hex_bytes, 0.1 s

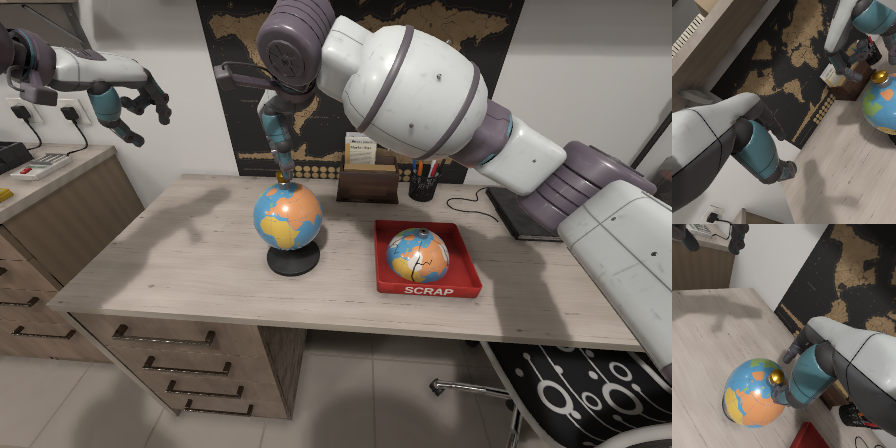R -110 258 516, 1 100 0, -38 1 93, 30, tips 21 23 153, 22 93 155, 8 55 93. L -360 187 530, -9 90 42, -48 33 -81, 27, tips 21 -25 153, 22 -91 155, 8 -54 93. Base. Camera 528, 0 63 78, 100 0 0

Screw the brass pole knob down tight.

7927C87967B97DC7B1AEA800800800800800800800800800800800800800800800C69800800800800800800800800800800800800
